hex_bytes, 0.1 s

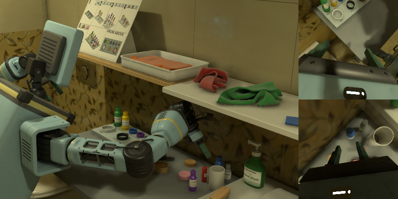R 227 726 1537, 50 86 7, 14 0 -99, 47. L -455 626 1953, 59 79 -17, -27 0 -96, 110. Base. Camera 832, 0 31 95, 100 0 0

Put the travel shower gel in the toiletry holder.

82582F81F7F380581192D800800800800800800000800800800
